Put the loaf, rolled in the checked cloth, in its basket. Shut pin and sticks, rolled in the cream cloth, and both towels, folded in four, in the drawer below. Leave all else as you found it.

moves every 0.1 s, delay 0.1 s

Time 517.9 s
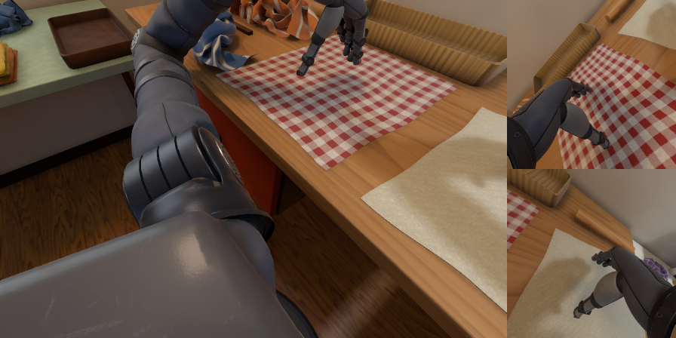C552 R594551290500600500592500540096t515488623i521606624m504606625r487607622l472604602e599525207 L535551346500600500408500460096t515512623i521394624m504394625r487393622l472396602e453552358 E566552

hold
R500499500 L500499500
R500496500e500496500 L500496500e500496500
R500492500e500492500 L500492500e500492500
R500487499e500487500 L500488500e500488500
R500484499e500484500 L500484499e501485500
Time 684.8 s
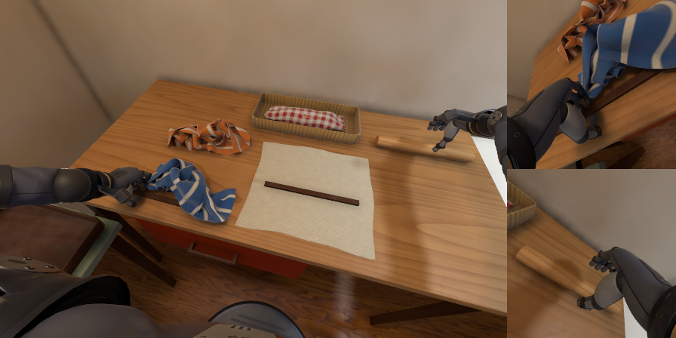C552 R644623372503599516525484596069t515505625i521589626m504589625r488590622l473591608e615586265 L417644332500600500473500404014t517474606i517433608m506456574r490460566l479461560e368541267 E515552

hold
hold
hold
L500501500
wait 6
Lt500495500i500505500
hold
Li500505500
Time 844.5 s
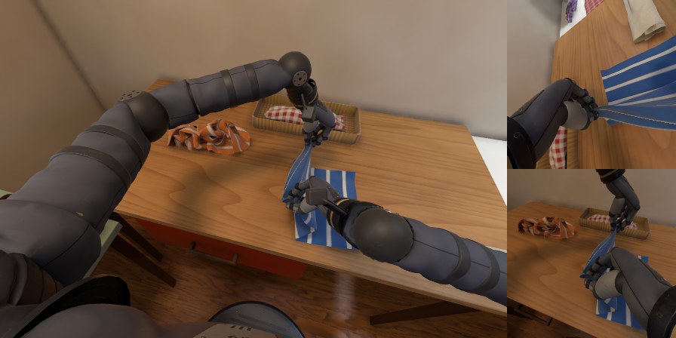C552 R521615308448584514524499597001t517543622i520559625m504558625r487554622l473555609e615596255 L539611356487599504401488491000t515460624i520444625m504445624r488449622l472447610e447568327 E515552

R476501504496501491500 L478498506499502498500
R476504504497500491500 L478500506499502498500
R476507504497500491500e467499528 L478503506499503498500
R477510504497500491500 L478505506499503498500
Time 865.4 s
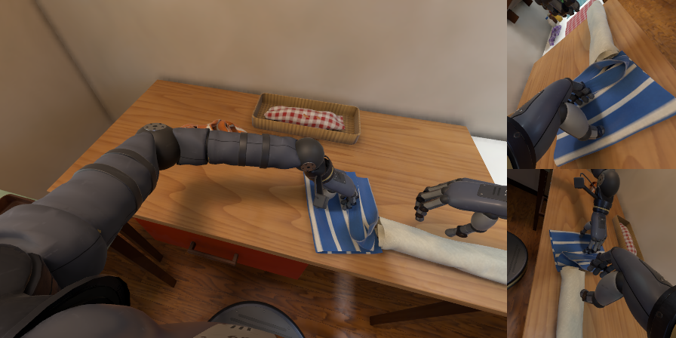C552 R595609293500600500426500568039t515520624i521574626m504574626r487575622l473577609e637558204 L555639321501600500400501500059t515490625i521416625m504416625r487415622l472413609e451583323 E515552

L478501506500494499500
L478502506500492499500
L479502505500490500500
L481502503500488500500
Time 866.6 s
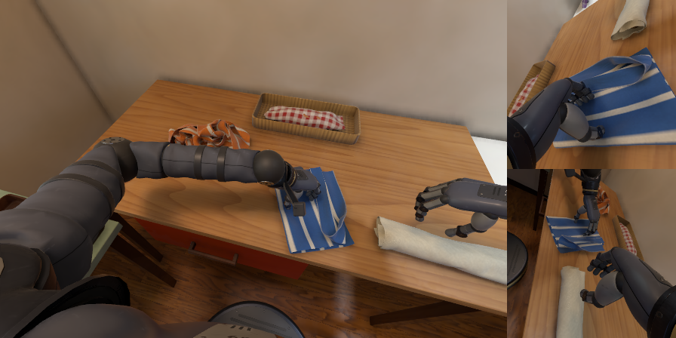C552 R595609293500600500426500568039t515520624i521574626m504574626r487575622l473577609e637558204 L533640324501600501410501456059t516490624i521416625m504416625r487415622l472413609e430589319 E515552

L484502500500487500500
L483503500500487501500
L483503499500488501500
L483502499500488500500
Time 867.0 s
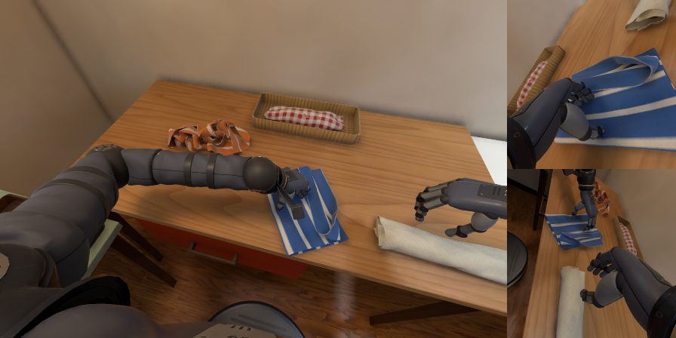C552 R595609293500600500426500568039t515520624i521574626m504574626r487575622l473577609e637558204 L526640324501600501420501440059t516490625i521416625m504416625r487415622l472413609e425591316 E515552

L483502499500488500500
L483503498500488500500t499503500
L482503498500487500500
L482502497500487500500
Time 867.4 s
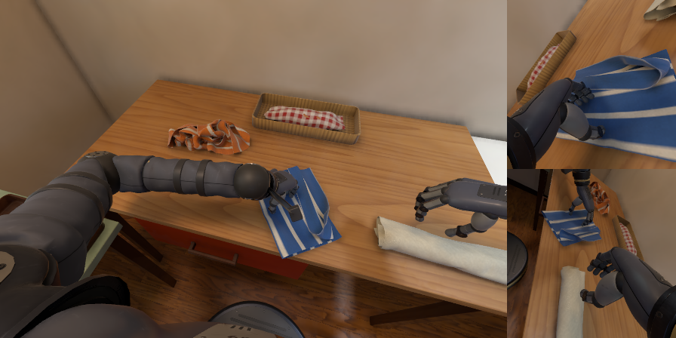C552 R595609293500600500426500568039t515520624i521574626m504574626r487575622l473577609e637558204 L519640324501600501432501427060t516491625i521416625m504416625r487415622l472413609e421594314 E515552

L482503497500488501500
L482503497500488501500
L483502496500488500500
L484502496501489500500
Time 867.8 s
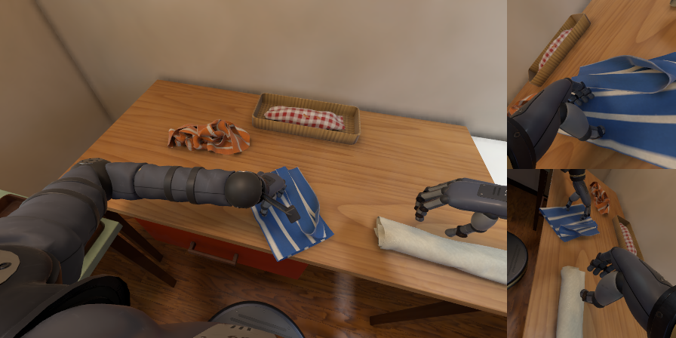C552 R595609293500600500426500568039t515520624i521574626m504574626r487575622l473577609e637558204 L512640323501600501447501415060t515491625i521416625m504416625r487415622l472413609e418596311 E515552

L486503496501490500500t499503500
L489503497500493501500
L493503498500496501500
Lt498502499
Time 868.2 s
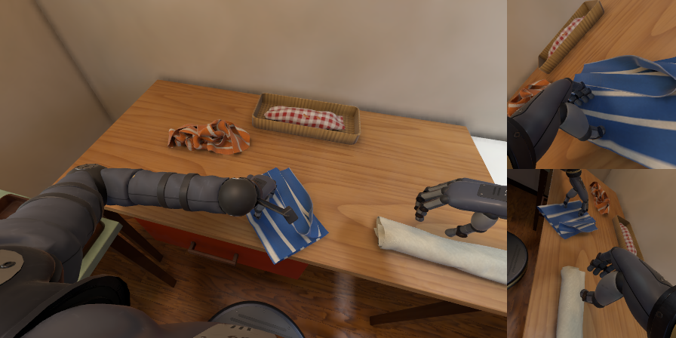C552 R595609293500600500426500568039t515520624i521574626m504574626r487575622l473577609e637558204 L507640322500600501458501409060t516491625i521416625m504416625r487415622l472413609e416598309 E515552

L499502499500500500500
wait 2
L500502500
Lt499501501
hold
L499503500499500501500t499500501
L499504500497499501500
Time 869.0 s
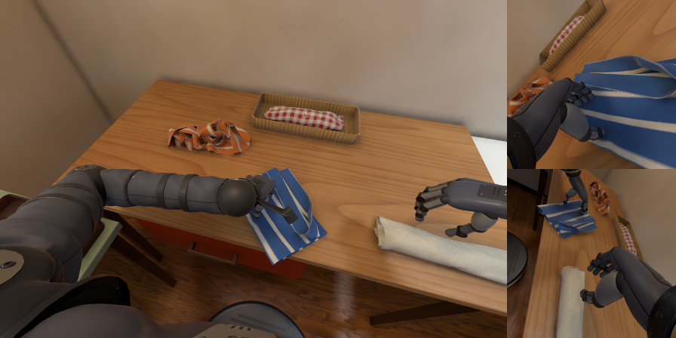C552 R595609293500600500426500568039t515520624i521574626m504574626r487575622l473577609e637558204 L507640321501600501459501409061t515492624i521416625m504416625r487415622l472413609e415598308 E515552

hold
L499504500499500501500i500501500r500501500l500502500
Lt501494500i500504500m500502500r500506500l500506500
Lt501487499i500507500m500504500
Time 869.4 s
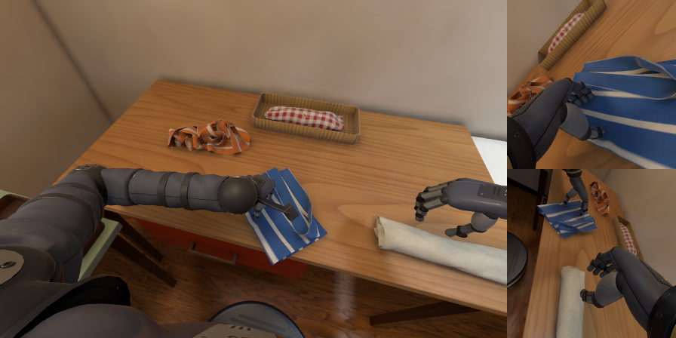C552 R595609293500600500426500568039t515520624i521574626m504574626r487575622l473577609e637558204 L507640322500600499460499408060t514491625i521416625m504416625r487415622l472414609e416598309 E515552

L499503500501499500500t501482498i499510500m500505500
L499503499502498500500t501488499m500505500r500504500l500503500
L498503499501496500500i500507499m500506500r500507500l500506500
L497503500500493500500t500499500i500506499m500506500r500508500l500508500
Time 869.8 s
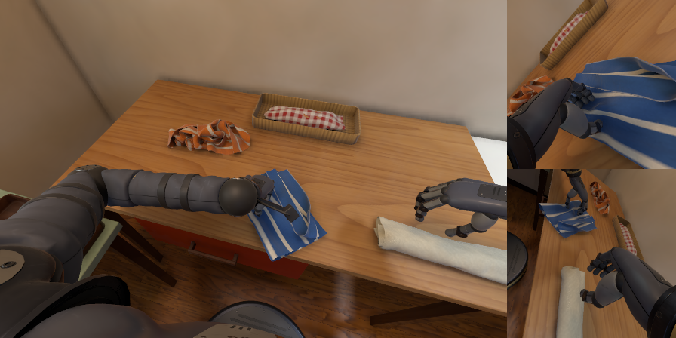C552 R595609293500600500426500568039t515520624i521574626m504574626r487575622l473577609e637558204 L506640322500600501462501408041t515478624i521423626m504420625r487422622l472420609e416598308 E515552

L496503501499491500500r500507500l501507500
L496503501499490501500t500501500i500502500m500503500
L495504501499490501500m500502500r500503500l500503500
L494504501499490501500t499502500
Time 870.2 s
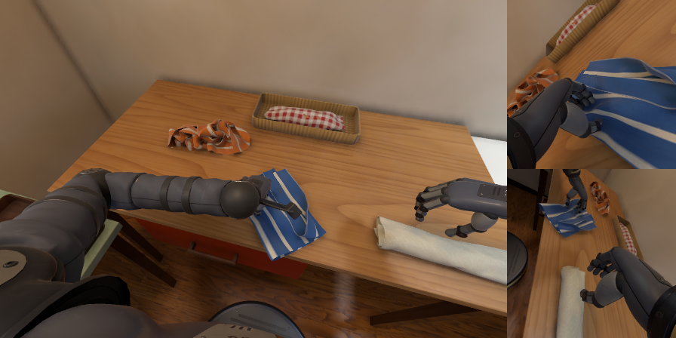C552 R595609293500600500426500568039t515520624i521574626m504574626r487575622l473577609e637558204 L505640322500600500473500404035t516477624i521429625m504426625r487430622l473428609e418600308 E515552

L493503500499490501500r500502500l500502500
L493504500499490501500
L493504501499490501500t499502501
L493504501499489501500i500499501
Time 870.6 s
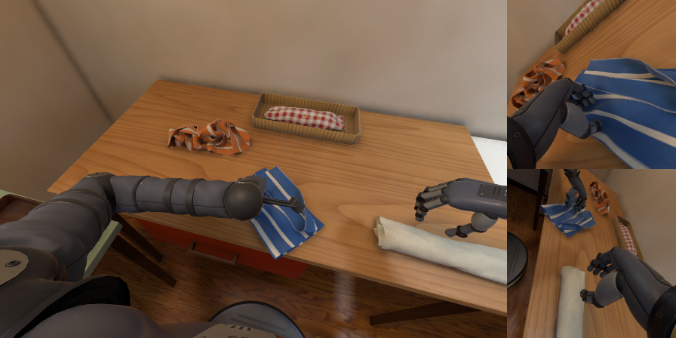C552 R595609293500600500426500568039t515520624i521574626m504574626r487575622l473577609e637558204 L503640322500600500488500401035t516478624i521429625m504427625r487432622l472431609e419603307 E515552

L492504501499489501500
L492504500499490501500t499500500m500501500r500501500
L492504500499490501500i500499500l500501500
L491504500499490500500
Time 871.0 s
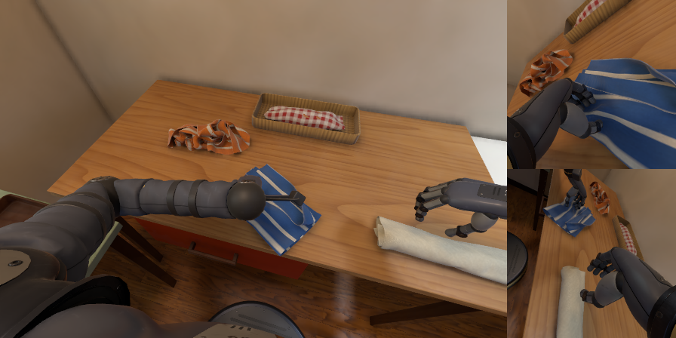C552 R595609293500600500426500568039t515520624i521574626m504574626r487575622l473577609e637558204 L500640322500600499503499400036t516479624i521430625m504427625r487433622l472431609e421605306 E515552

L491504499499490500500r500501500
L490504499499489501500
L490504499499489501500i500499501
L490504499499490501500
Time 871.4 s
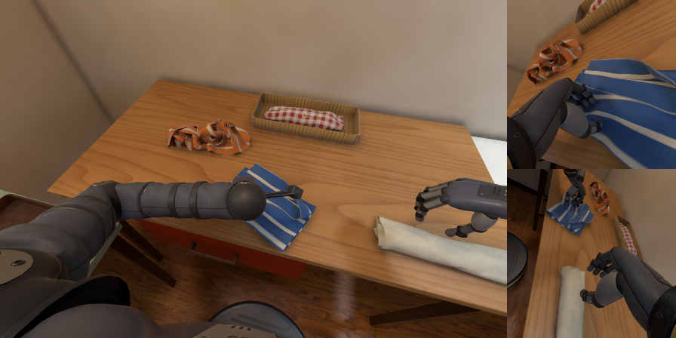C552 R595609293500600500426500568039t515520624i521574626m504574626r487575622l473577609e637558204 L497640322501600499518499402035t516479624i521430625m504428625r487434622l472432609e421607304 E515552

L490504499499490501500
L488504499499490501500m500501501
L487504500499490501500i500499500l500501500
L486504500499490501500t500499500r500501500
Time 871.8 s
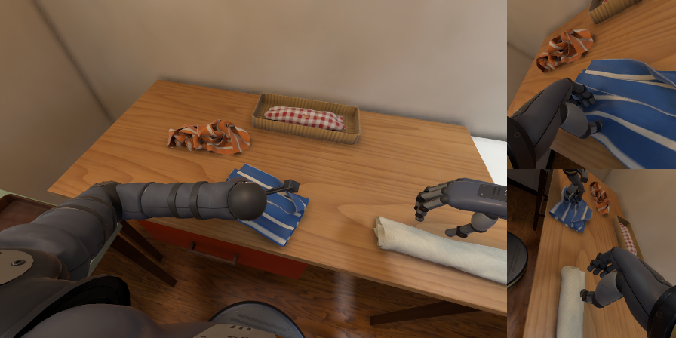C552 R595609293500600500426500568039t515520624i521574626m504574626r487575622l473577609e637558204 L493640322501600499533499406035t515480624i521431625m504429625r487434622l472432609e421605306 E515552

L485504501499491501500
L483504501499493501500
L481504502499496501500
L478504504
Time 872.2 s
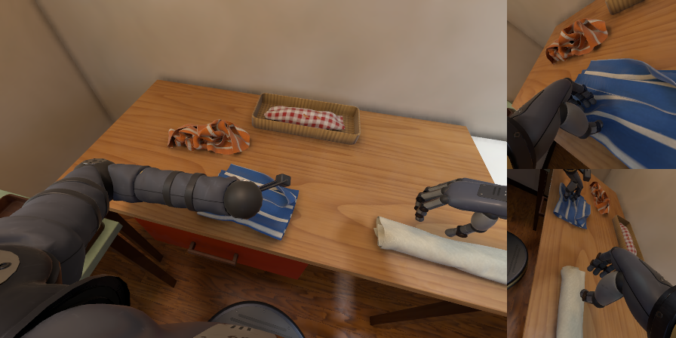C552 R595609293500600500426500568039t515520624i521574626m504574626r487575622l473577609e637558204 L487640322501600500545499410034t516480624i521432625m505430625r487435622l472433610e418596311 E515552

L475504505t499498500
L473504505
L472504505
L473504505m499500500
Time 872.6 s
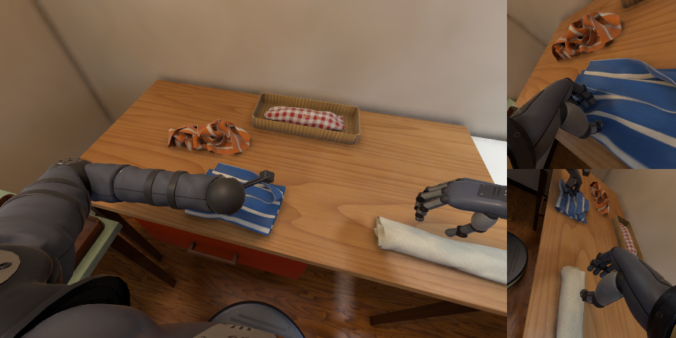C552 R595609293500600500426500568039t515520624i521574626m504574626r487575622l473577609e637558204 L478640324501600499546499411034t516480624i521432625m505430625r487435622l472433610e408593308 E515552

L477504505i500499500
L483504503
L490504502
hold
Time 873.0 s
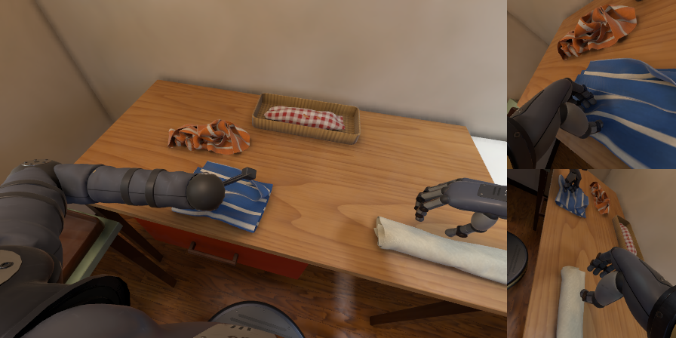C552 R595609293500600500426500568039t515520624i521574626m504574626r487575622l473577609e637558204 L469640326501600499546499411034t516480624i521432625m504431625r487435622l472433610e399588304 E515552

hold
hold
L498504500
L497504501t499500500i500496501m500497501r500496500l500496500
L495505501t499504500i500491501m500493501r500489500l500489500
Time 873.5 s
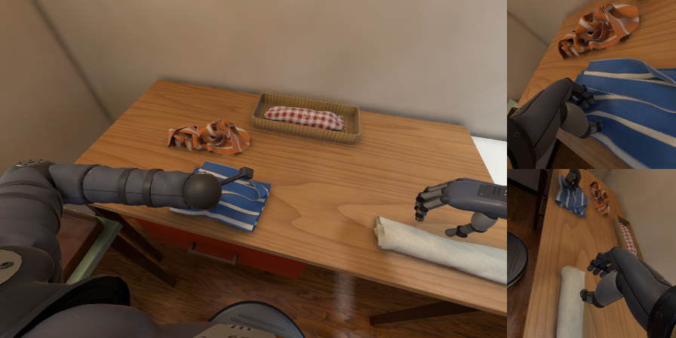C552 R595609293500600500426500568039t515520624i521574626m504574626r487575622l473577609e637558204 L468640326501600499546499411034t516480624i521432625m504431625r487435622l472433610e398588304 E515552

L492505502t499502500i500493501m500494501
L487505503t499507500i500487501m500489501r500489500l500489499
L482505505499501501500t499503500i500491500m500493500r500496500l500497500
L477505506t499507500i499486500m500488500r500494500l500494500
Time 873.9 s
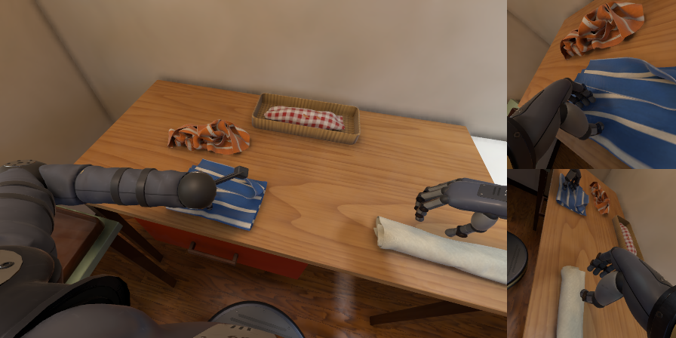C552 R595609293500600500426500568039t515520624i521574626m504574626r487575622l473577609e637558204 L464640327501600500546499411046t516485624i521425625m504423625r487422622l472420609e395587302 E515552

L472505508499502500500t499504500i499490500m500492500r500498500l500498500
L471505508t499506500i499488500m500491501r500496500l500496500
L471505508499501501500
L472505507498501501500
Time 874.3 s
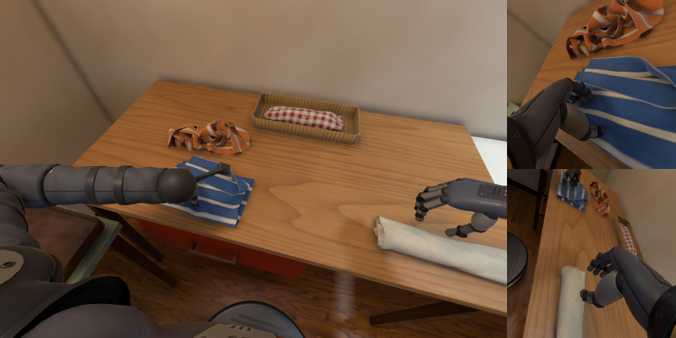C552 R595609293500600500426500568039t515520624i521574626m504574626r487575622l473577609e637558204 L454640330501600500544499410060t516490624i520415625m505415625r487418622l472415609e386580296 E515552

L472505507t498503500i500496500
L473505507t499494499i500502500m499499500r500503500l501503500
L473505507499500500500t500484499i500508500m499503500
L473505507t502476497i500513500m500506500
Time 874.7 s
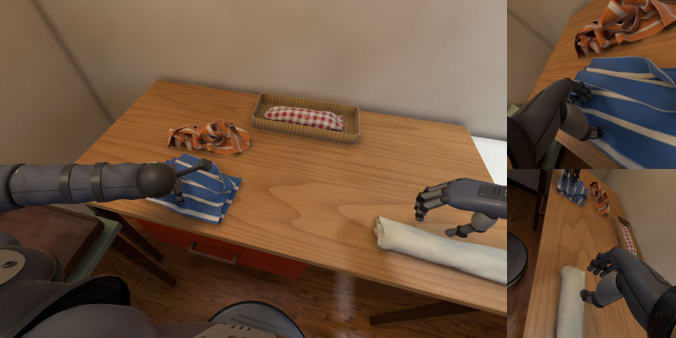C552 R595609293500600500426500568039t515520624i521574626m504574626r487575622l473577609e637558204 L443640333500600499543499410059t515488624i521414625m504415625r487418622l473416610e379573289 E515552

L472505507i500512500m500507500r500503500l500503500
L474505507t501490498m500506500r500506500l500506500
L476505505t499498500i500504500m500505500r500508500l500508500
L480505504t499502501m500504500r500508500l500508500
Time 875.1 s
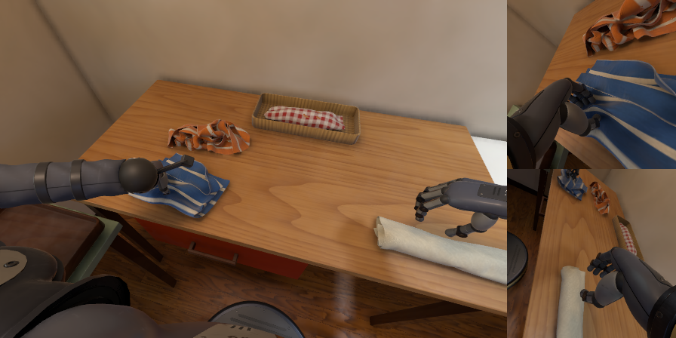C552 R595609293500600500426500568039t515520624i521574626m504574626r487575622l473577609e637558204 L433640336500600499543499410027t516468622i521429625m504425624r487423622l473422610e374567282 E515552

L486504503t499503502m500502501r500506500
L492504502t500503501m500501501r500504500l500504500
Lr500503500
Lm500500501l500503500
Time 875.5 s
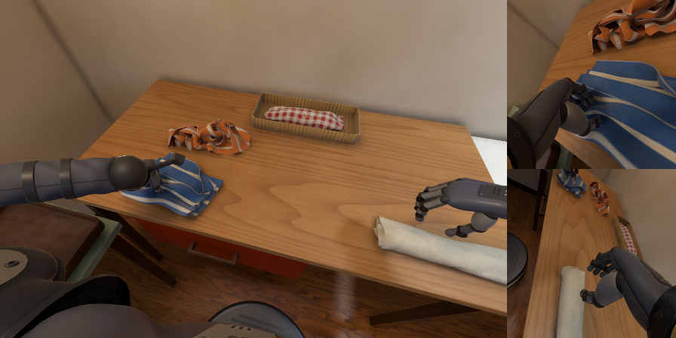C552 R595609293500600500426500568039t515520624i521574626m504574626r487575622l473577609e637558204 L428640337500600499543499410027t516472623i521431624m505429624r487431622l473429610e372564279 E515552

Lt499501501r500502500
Lt499502501r500501500
L499501499t499505501i500495501m499497501r500497500l500497500
L499497499t499506501r500495500l500495500
L499490500t500510500i500493500m500494500r500490500l500490500
L500484501t500504500i500498500m500499500r500495500l500495500
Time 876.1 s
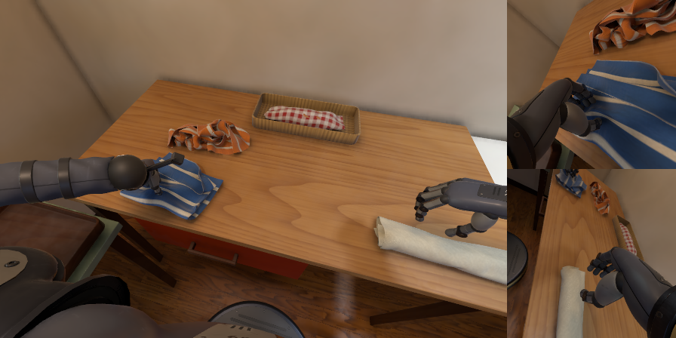C552 R595609293500600500426500568039t515520624i521574626m504574626r487575622l473577609e637558204 L428640337500600498544499410034t515476625i521428625m504427625r487430622l473428610e372563279 E515552

L502481500501501500500
L503482500502502501500t500498500i500503500m500503500r500502500l500502500
L508482503505504502500t500493499i500502500m500501500
L514482507507506503500t500498500i500502500m500502500r500503500
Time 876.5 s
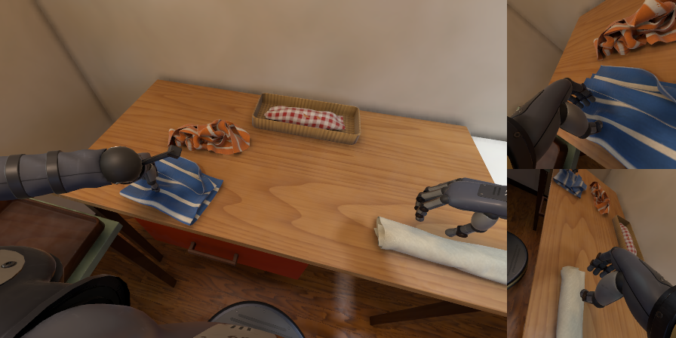C552 R595608293500600500426500568039t515520624i521574626m504574626r487575622l473577609e637558204 L428632337499600500542500409039t515480624i521426625m504426625r487425622l472424610e371561277 E515552

L522483510508507503500t500495499i500502500l500502500
L527484513508507503500t501489498i500505499m500504499r500503500l500503500
L530486515509507503500t500498500i500501500m500501500e514513524
L531488516509507503500t501492498i500505499m500503499r500502500l500502500
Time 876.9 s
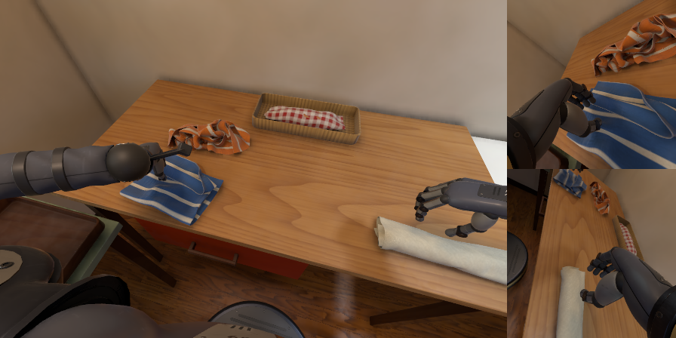C552 R595608293500600500426500568039t515520624i521574626m504574626r487575622l473577609e637558204 L437625342496599511533512407029t515473623i521429625m504429625r487428622l472426610e373564282 E515552

L529492514509507503500t500503501i500499501m500500501
L526496511508508503500t500495499i500503500m500502500r500501500l500501500
L523499509508509503500t499503501i500499500m500500501
L521501508508510504500t499504501i500499500r500501500l500502500
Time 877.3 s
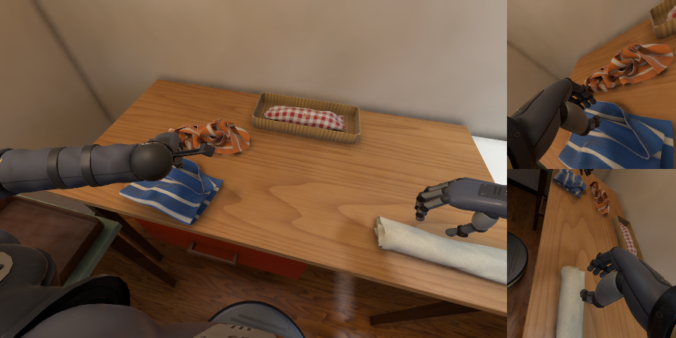C553 R595608293500600500426500568039t515520624i521574626m504574626r487575622l473577609e637558203 L449621348493597524522525406024t516470623i521431625m504430625r487430622l472428610e380570291 E515552

L519503507508511504500t499506501i500500501m500501500
L519503507508511504500t500503501m500502500r500501500
L519503506508511504500t501496499i500501499m500502499
L518504505508511505500t500501500i500501500m500501500r500502500l500501500
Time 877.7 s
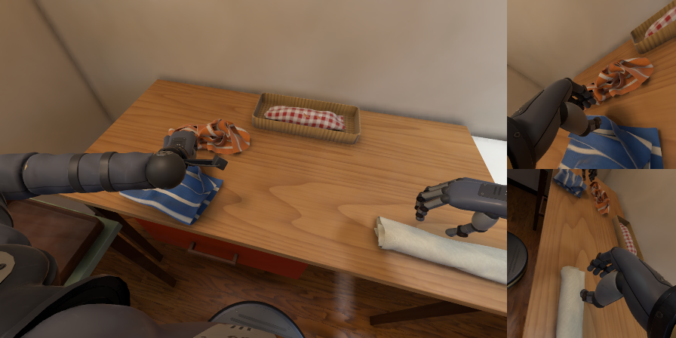C552 R595608293500600500426500568039t515520624i521574626m504574626r487575622l473577609e637558203 L457621352492593537506537407027t515474624i521431626m504432626r488431622l472430610e383574295 E515552

L517505505508512505500t500500501i500501500m500501500
L517505505508511504500i500502500m500501500l500501499
L517506505507511504500t500494499i500502499m500502499
L517506506507511504500t500498500i500501500m500501500r500501500l500501500
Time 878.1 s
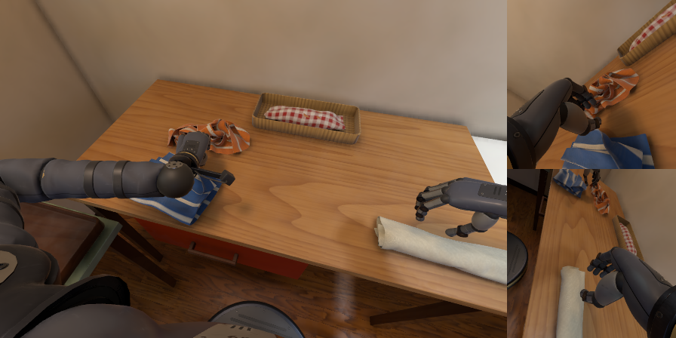C552 R595608293500600500426500568039t515520624i521574626m504574626r487575622l473577609e637558203 L465623355493587548488547413025t515473625i521433625m504433625r488433622l472431609e386578297 E515552

L516507506508511504500
L515508506508511504500i500501500m500501500r500501500l500501500
L514508507508511504500i500501500m500501500
L514509508508511504500t500499499i500499500m500499500r500501500l500501500e505502504
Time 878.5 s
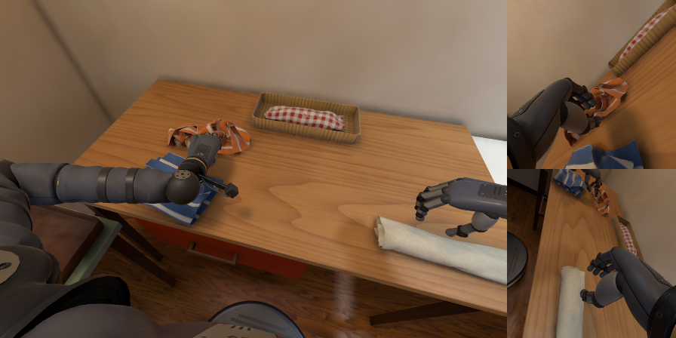C552 R595608293500600500426500568039t515520624i521574626m504574626r487575622l473577609e637558203 L472626358496581559471555422022t515471625i521434625m504434625r488434622l472432609e388581298 E515552

L513510509507511504500i500501500m500501500
L513510511506509503500
L512514512504505502500
L511518512
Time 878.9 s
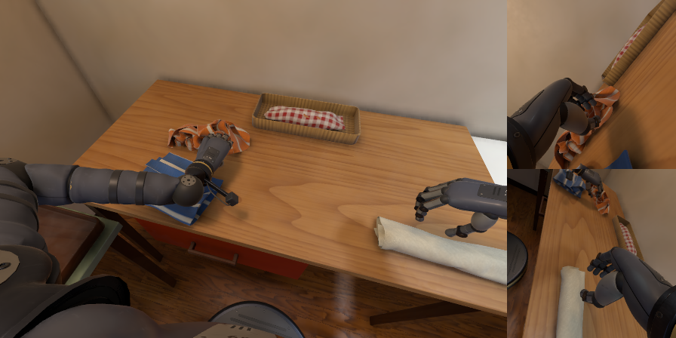C552 R595609293500600500426500568039t515520624i521574626m504574626r487575622l473577609e637558204 L478630362501574567457561433020t515470624i521435625m504435625r488435622l472433609e391582299 E515552

L509516510500501500500
L505512507
L502506504
hold
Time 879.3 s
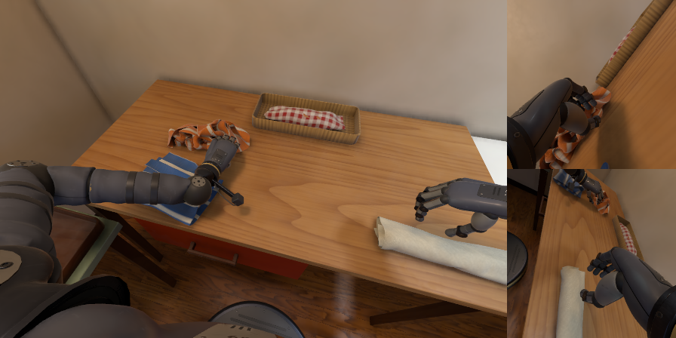C553 R595609293500600500426500568039t515520624i521574626m504574626r487575622l473577609e637558203 L482636366502573568455561435019t515470624i521436625m504436625r488435622l472433609e395587301 E515552

L500500500
hold
L500500500
L500500502
L500500504
L501499508500500499500
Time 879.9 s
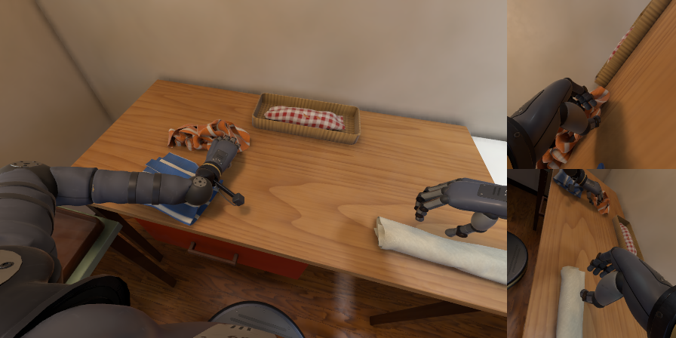C552 R595609293500600500426500568039t515520624i521574626m504574626r487575622l473577609e637558204 L482637367502573568455561435019t515470624i521436625m504436625r488435622l472433609e396587302 E515552

L501499510
L502500511
L503500512
L503500512
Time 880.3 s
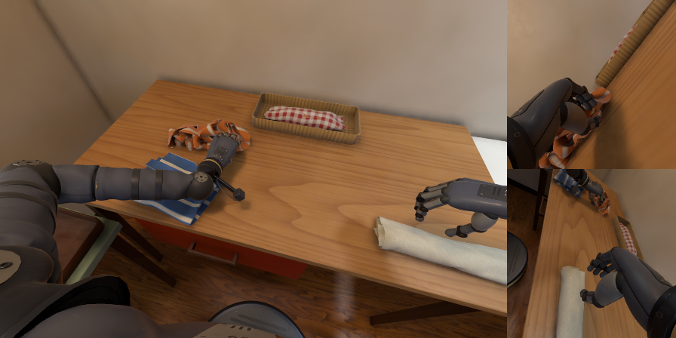C552 R595609293500600500426500568039t515520624i521574626m504574626r487575622l473577609e637558203 L482637371502573568455562435019t515470624i521436625m504436625r488435622l472433609e397587303 E515552

L504500510
L504500507e505498506
L503499505r500503500l500503500
Lt501493498i500503499m500502499r500505500l500505500
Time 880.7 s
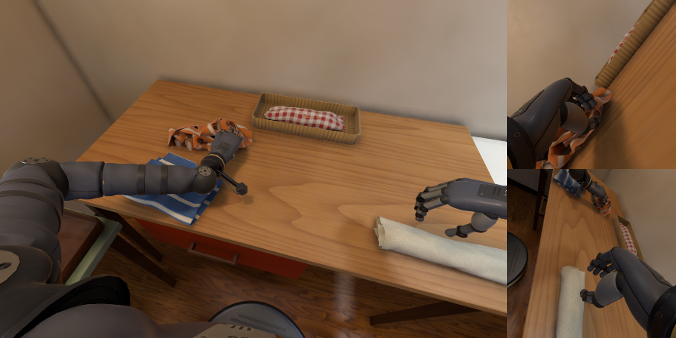C552 R595608293500600500426500568039t515520624i521574626m504574626r487575622l473577609e637558203 L484637375502573568455562435019t515470624i521436625m504436625r488435622l472433609e399587305 E515552

Lt501486496i500507498m500504499
L500500500t501485496i500508498m500504499
Lr500501500l501502500
Lt499512504i500494502m500497501r500495500l501496500
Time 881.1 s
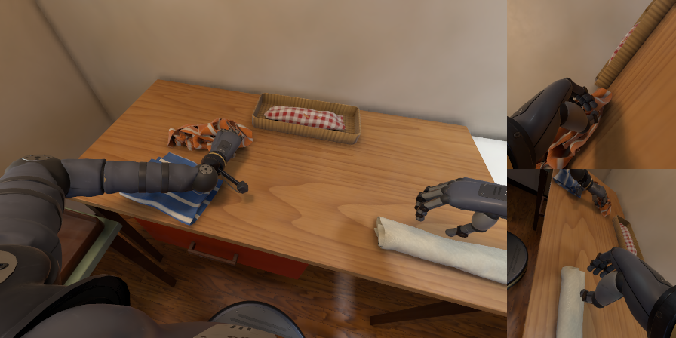C552 R595608293500600500426500568039t515520624i521574626m504574626r487575622l473577609e637558204 L484636376502573568455562435003t516458621i521442623m504439624r488440622l472438609e400587305 E515552

hold
Lt499509503i500495502m500498501r500502500l500501500
Lt501491498i500505499m500503500r500506500l500505500
Lt502478492i499512496m500506498
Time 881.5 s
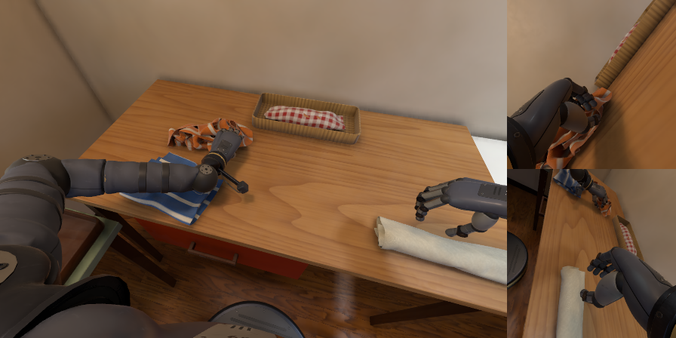C552 R595608293500600500426500568039t515520624i521574626m504574626r487575622l473577609e637558203 L484637376502573568455562435016t515468624i521436625m504437625r488436622l473435609e400587305 E515552

Lt503475489i499514495m500508497r500503500l500503500
Lt502482492r500502500l500502500
Lt499514505i501494502m500497502
Lt500510506i501499502m500500503r500506500l500505500
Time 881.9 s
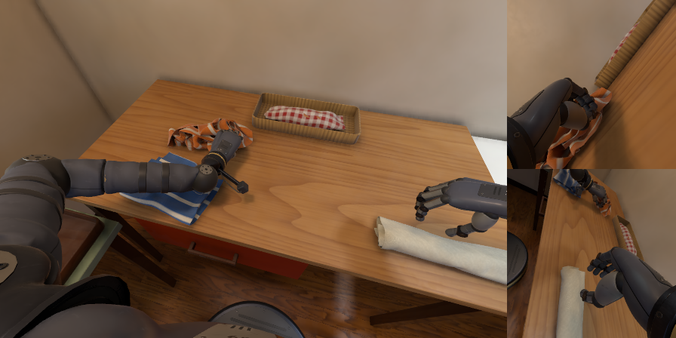C552 R595608293500600500426500568039t515520624i521574626m504574626r487575622l473577609e637558203 L485637376502573568455562435000t515451619i520443623m504444623r488443622l473441609e400587305 E515552

Lt500507504l500505500
Lt500499501i500503500m500504500r500506500l500505500
Lt500495500i500505500m500505500r500506499l500506500
Li500505500m500505500l500505500
